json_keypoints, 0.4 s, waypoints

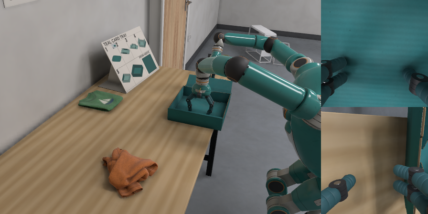R 543 -328 871, 1 57 -82, 3 82 57, 50, tips 0 -34 146, 12 33 147, -12 33 147. L 553 -15 819, -1 0 -100, 100 -3 -1, 74, tips 0 46 145, 12 -45 147, -12 -45 147. Base. Camera 383 1286 1548, 24 -84 -48, -96 -29 3
{"right": {"points": [541.5, -396.7, 969.0, 541.9, -356.4, 850.7, 543.7, -299.2, 890.8], "thumb": [0.0, -34.1, 145.7], "index": [11.5, 32.7, 146.5], "middle": [-11.5, 32.8, 146.7]}, "left": {"points": [554.1, -14.4, 939.1, 599.9, -15.7, 818.6, 505.9, -13.3, 819.6], "thumb": [0.0, 46.2, 145.5], "index": [11.5, -45.1, 146.6], "middle": [-11.5, -44.8, 146.7]}, "base": [0.0, 0.0, 0.000]}

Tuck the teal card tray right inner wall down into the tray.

{"right": {"points": [541.8, -391.7, 962.0, 542.1, -351.9, 843.5, 544.0, -294.2, 883.7], "thumb": [0.0, -34.9, 145.1], "index": [11.5, 32.8, 146.2], "middle": [-11.5, 32.9, 146.7]}, "left": {"points": [553.6, -15.3, 934.3, 599.4, -16.7, 814.2, 507.4, -14.3, 814.4], "thumb": [0.0, 46.1, 145.5], "index": [11.5, -43.9, 147.1], "middle": [-11.5, -45.0, 147.4]}, "base": [-0.5, 0.0, 0.000]}
